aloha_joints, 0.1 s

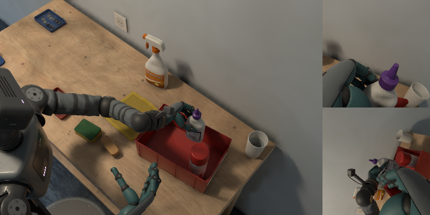R joints 41 27 11 114 -84 87 -87, 409 -103 362, -21 97 14, 88 25 -40, 96, tips 15 -12 123, 21 106 124, 4 106 125, -13 107 122, -28 104 102. L joints 59 15 -42 97 -7 -106 121, 608 133 217, 76 -19 -62, -24 -97 0, 37, tips 15 -17 124, 20 -67 126, 4 -71 125, -13 -71 122, -27 -66 109. Torso joints 714. Camera 463 -510 1227, 3 58 -82, 100 -5 0
[1.035, 0.255, -0.737, 1.690, -0.121, -1.845, 2.103, 0.39, 0.015, -0.017, 0.124, 0.020, -0.067, 0.126, 0.004, -0.071, 0.125, -0.013, -0.071, 0.122, -0.027, -0.066, 0.109, 0.712, 0.471, 0.201, 1.987, -1.459, 1.525, -1.523, 1.00, 0.015, -0.012, 0.123, 0.021, 0.106, 0.124, 0.004, 0.106, 0.125, -0.013, 0.107, 0.122, -0.028, 0.104, 0.102, 0.714]

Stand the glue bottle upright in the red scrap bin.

[0.948, 0.271, -0.753, 1.697, -0.160, -1.784, 2.146, 0.24, 0.017, -0.044, 0.118, 0.020, -0.051, 0.121, 0.005, -0.065, 0.123, -0.012, -0.067, 0.121, -0.027, -0.065, 0.109, 0.712, 0.471, 0.201, 1.988, -1.459, 1.525, -1.523, 1.00, 0.015, -0.012, 0.123, 0.021, 0.106, 0.124, 0.004, 0.106, 0.125, -0.013, 0.107, 0.122, -0.028, 0.104, 0.102, 0.714]
